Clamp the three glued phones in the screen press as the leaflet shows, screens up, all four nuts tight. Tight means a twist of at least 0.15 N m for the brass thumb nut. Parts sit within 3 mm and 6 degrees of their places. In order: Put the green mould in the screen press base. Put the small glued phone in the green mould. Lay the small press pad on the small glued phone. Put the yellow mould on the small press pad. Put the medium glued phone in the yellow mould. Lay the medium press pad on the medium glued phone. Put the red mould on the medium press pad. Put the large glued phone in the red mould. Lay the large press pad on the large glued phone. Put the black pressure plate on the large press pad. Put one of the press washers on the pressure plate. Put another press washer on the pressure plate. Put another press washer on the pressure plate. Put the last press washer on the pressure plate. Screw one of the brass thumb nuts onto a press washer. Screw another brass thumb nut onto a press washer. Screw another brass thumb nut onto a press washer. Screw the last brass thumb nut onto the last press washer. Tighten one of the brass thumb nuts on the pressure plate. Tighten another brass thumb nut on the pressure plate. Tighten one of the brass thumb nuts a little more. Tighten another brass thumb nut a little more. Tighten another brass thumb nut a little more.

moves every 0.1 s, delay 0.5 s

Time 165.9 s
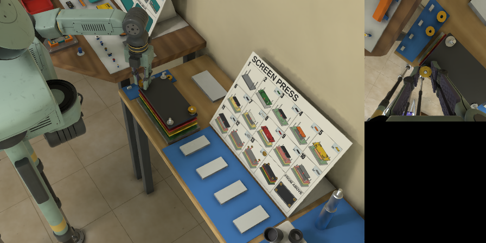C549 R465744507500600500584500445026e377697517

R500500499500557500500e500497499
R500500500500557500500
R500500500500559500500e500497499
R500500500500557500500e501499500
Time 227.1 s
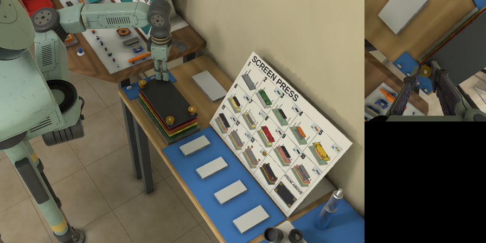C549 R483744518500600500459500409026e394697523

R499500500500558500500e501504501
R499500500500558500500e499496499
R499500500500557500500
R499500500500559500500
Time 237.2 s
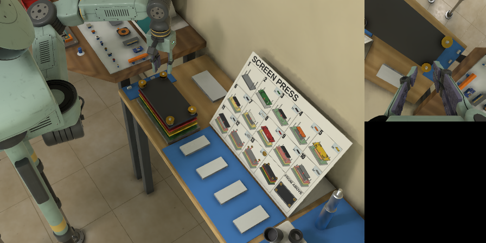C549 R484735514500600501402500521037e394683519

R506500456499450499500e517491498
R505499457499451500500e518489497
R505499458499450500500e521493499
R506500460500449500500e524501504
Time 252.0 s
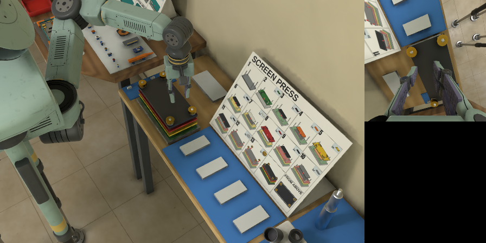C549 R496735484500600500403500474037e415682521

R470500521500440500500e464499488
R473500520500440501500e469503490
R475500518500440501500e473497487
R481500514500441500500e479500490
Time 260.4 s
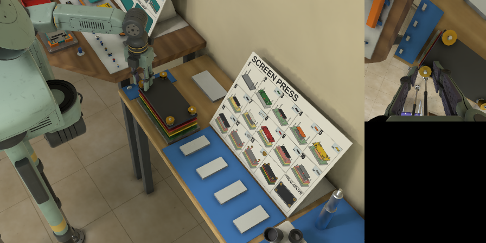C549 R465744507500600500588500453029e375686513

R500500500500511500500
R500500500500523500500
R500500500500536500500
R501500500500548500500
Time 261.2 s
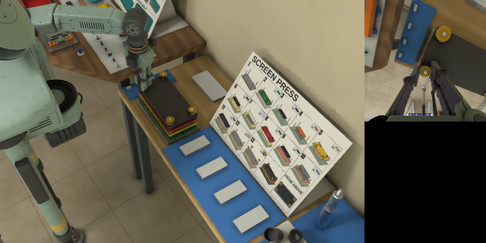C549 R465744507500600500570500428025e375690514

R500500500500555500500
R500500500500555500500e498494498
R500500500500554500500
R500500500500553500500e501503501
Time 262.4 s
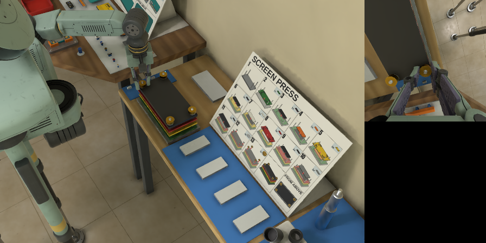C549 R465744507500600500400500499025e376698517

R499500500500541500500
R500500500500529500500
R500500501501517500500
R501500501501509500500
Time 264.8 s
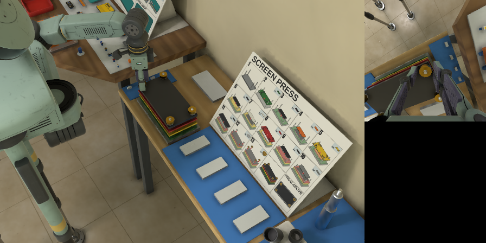C549 R465744507500600500495500600037e378705519

R505490497500457500500
R512494491500457500500e511482499
R520497485500455500500
R528499480500456500500e529482505
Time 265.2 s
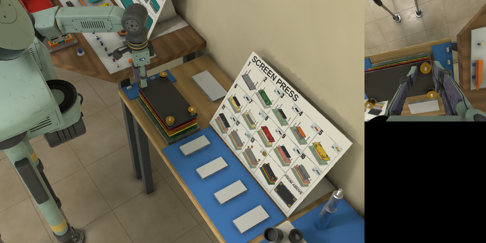C549 R465738507500600500455500589037e376692516

R533499476500456500500e537492511
R538499472500456499500e545504516
R540500471500455499500e549501513
R541500470500455499500e551500510
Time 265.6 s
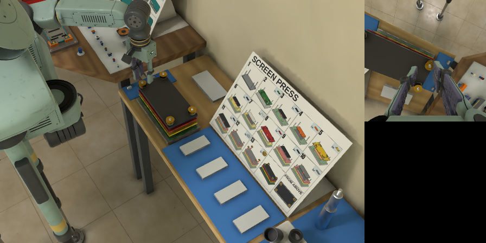C549 R470735503500600500411500545037e381683515

R540500471500455500500e552504508
R537500473500456499500e549505504
R535500475500455499500e545504501
R528500479500456499500e535500498
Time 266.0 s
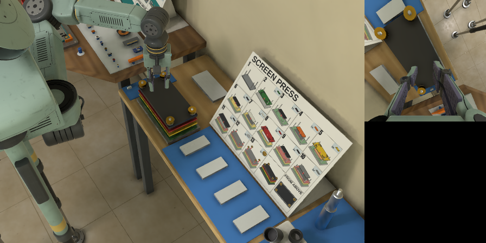C549 R485735492500600500401500483037e399681519

R523502483499456499500e528502498
R514505489500456499500e516498497
R507508495500455500500e509506501
R502511498500456500500e503506502
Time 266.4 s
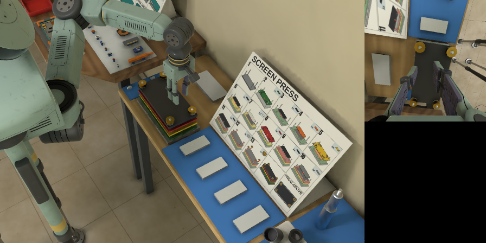C549 R499735481499600501426500433037e416682521

R501513500500456499500e499502501
R500513501500456499500e500507502
R500512501500457500500e500506502
R501510500500466500500
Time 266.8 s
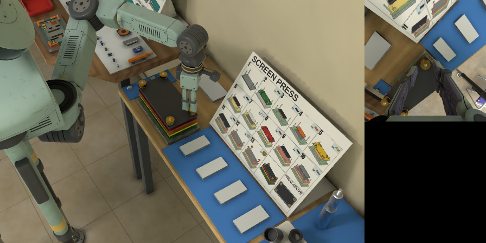C549 R507737475499600500489500401037e429682519

R500506500500475500478
R500502500500486500500
R500501500
hold
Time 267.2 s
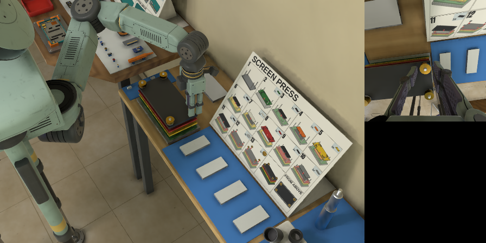C549 R507742475500600500544500410037e429684520

hold
hold
R500500500500502500500
R500500500500511500500
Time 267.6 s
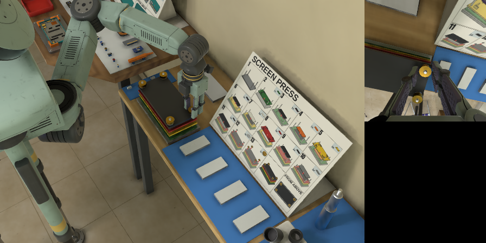C549 R507744475500600500570500428026e429683520

R500501499500523500500
R500501499500537500500
R500501499500548500500
R500501499500553500500
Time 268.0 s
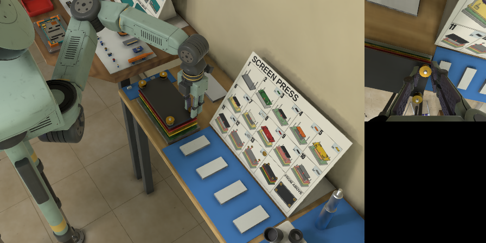C549 R507744475500600500569500428026e429683520

R500501499499555500500
R500501499499554500500
R500501500500554500500
R500501500500555500500
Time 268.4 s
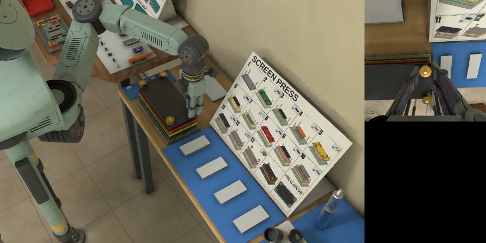C549 R507744475500600500528500404025e430687521

R499501500500556500500e503509501
R499501500500554500500e500501500
R499501500500554500500
R499501500500554500500e503506500
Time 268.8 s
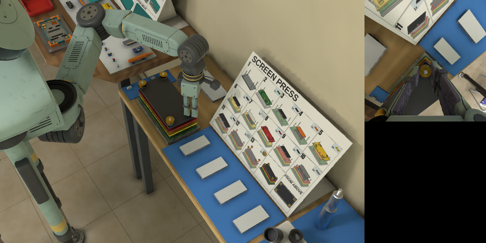C549 R508744475500600500453500412025e432695523

R499501500500555500500e500497499
R500501500500555500500
R500501501501554500500e502503500
R500501501501554500500e498496500
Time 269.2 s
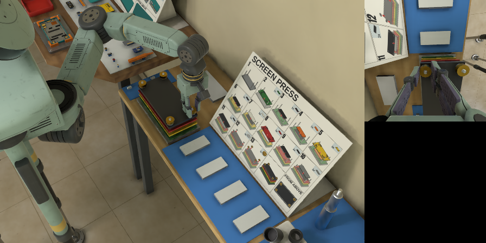C549 R508744475500600500404500472025e432697523

R500501501500555500500
R500501501500554500500e501503500
R500501501500552500500e499495499
R501501500500542500500
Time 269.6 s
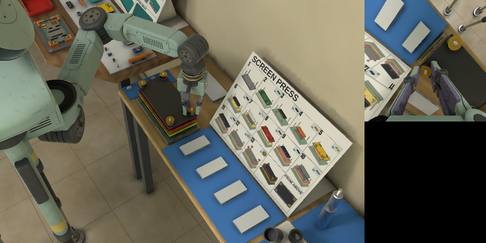C549 R508744474500600500412500547025e433698523

R499501500501529500500
R499500501500516500500
R500500501500509500500
hold
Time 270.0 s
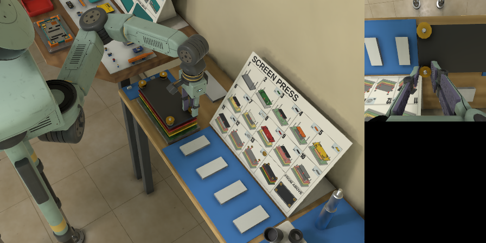C549 R508744474500600500470500595026e432697523

hold
hold
R500500501500510500500
R500500501500519500500
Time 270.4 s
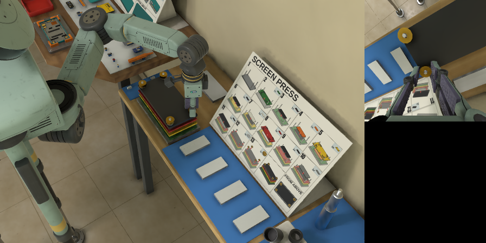C549 R507744474500600500499500600026e432698523

R501500501500519500500
R501501500501514500500
R501501500501508499500
R501501500500504499500
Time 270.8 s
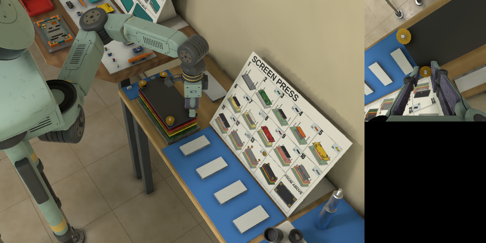C549 R507744474500600500505500600026e433699523

hold
hold
R501500500500501500515
R501500500500501500511
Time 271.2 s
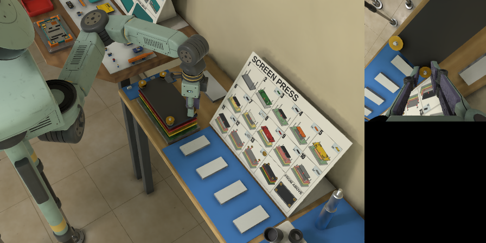C549 R507744475500600500525500597026e433700523

hold
hold
R500499500500498500500
R500494500500489500500
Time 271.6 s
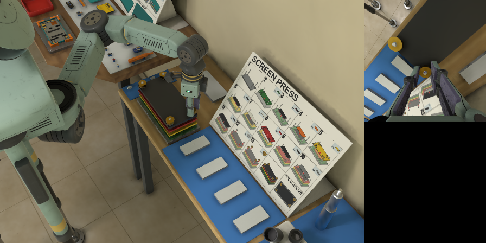C549 R507744475500600500526500597027e433700523

R500488500500477500500
R500484500500463500500e497478496
R500484499500452500500e495474495
R498486499500447500500e493472494
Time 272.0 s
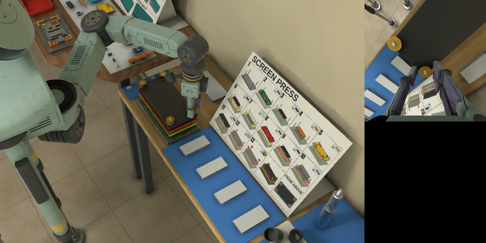C549 R507744475500600500525500597037e433700523

R496489498500445500500e490475495
R491493495500445500500e488475494
R486497491500446500500
R481499489500446500500e484490499
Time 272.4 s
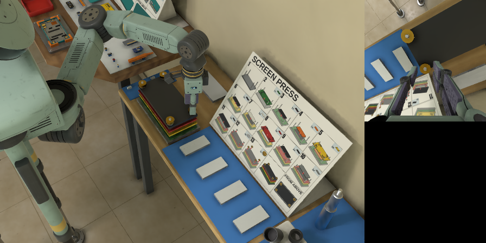C549 R507739474500600500477500597037e432692522

R478499487500445500500e485498501
R477500487499446500500e486502502
R477500486500445500500e487502502
R480501488500446500500e489500501
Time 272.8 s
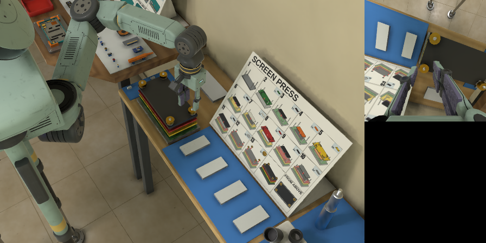C549 R504735473500600501414499552037e427682520

R484503490500446500500e492503502
R490505494499446500500e495501500
R495508497499445500500e498503501
R498510499500446500500e501506502
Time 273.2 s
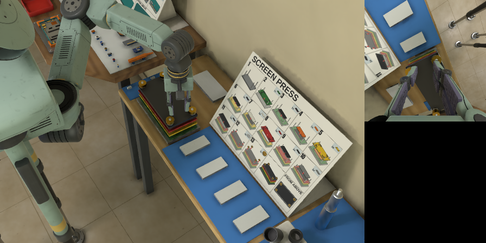C549 R494735467500600500403500475037e421681520

R499513499500445500500e501505502
R500514500500445500500e501504501
R500512500500448500500e500502501
R500509500500457500500e499497499
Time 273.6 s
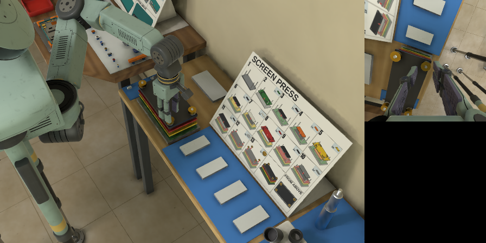C549 R489737465500600500449500414037e418682521

R500506500499468500478e499499500
R500503501500483500500e500503501
R500501501500493500500
R500500500
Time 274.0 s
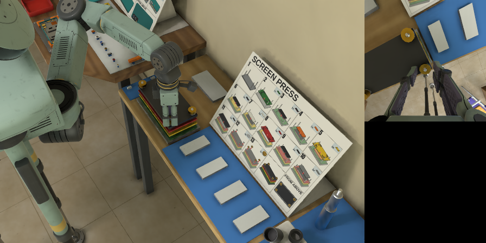C549 R489743464500600500524500403037e419684521

hold
hold
R500499500500503500500
R500500500500511500500
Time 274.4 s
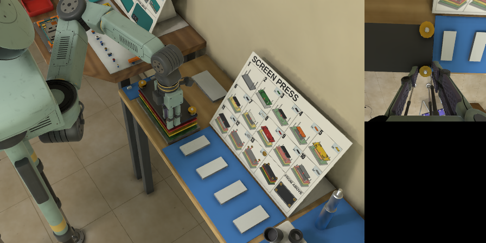C549 R489744464500600500553500415027e419684521

R500500500500522500500
R500500500500537500500
R500500500500548500500
R500500500500553500500
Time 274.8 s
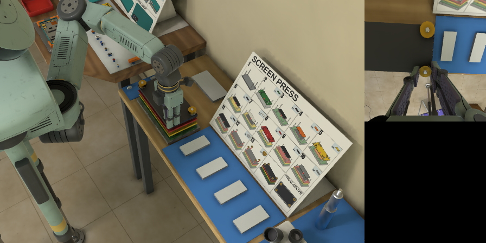C549 R489744464500600500553500415026e419684521

R500500500500554500500
R500500500500554500500
R500500500500554500500e503507501
R500500500500554500500
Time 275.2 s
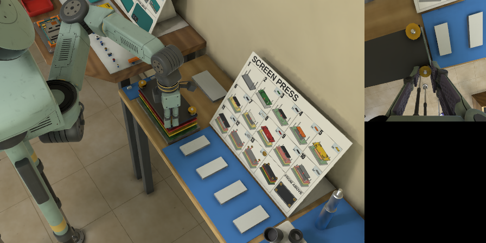C549 R489744464500600500506500400025e421690523

R500500500500553500500e499498500
R500500500500553500500e500499500
R500500500500553500500e499498500
R500500500500554500500e500500500
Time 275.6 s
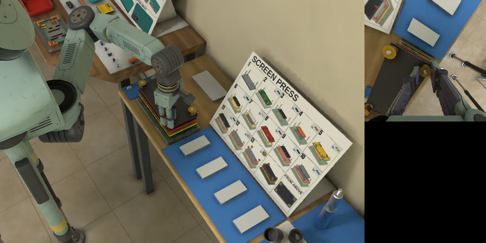C549 R489744465500600500433500426025e423697525

R500500500500555500500e501502500
R500500500500553500500e500500500
R500500500500554500500e502503500
R500500500500554500500e500497499
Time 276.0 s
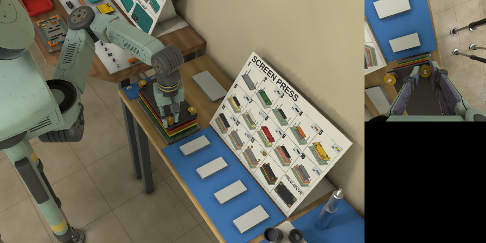C549 R489745464500600500400500493025e423698525

R500500500500554500500e500500500
R500500500500554500500e498494499
R499500500500554500500e501500499
R499500500500542500500
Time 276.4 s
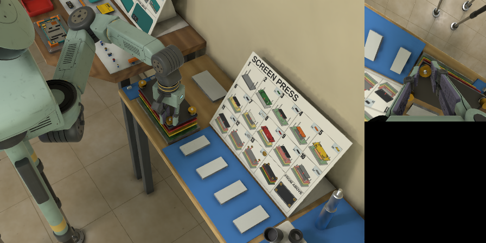C549 R489745464500600500425500566025e423698525

R500500501501529500500
R501500500501516500500
R501500500500508500500
R501500500500505500500
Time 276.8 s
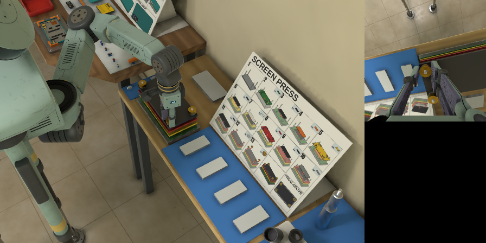C549 R489745464500600500491500600026e423697525

hold
hold
R501500500500511499500
R501500499500520499500
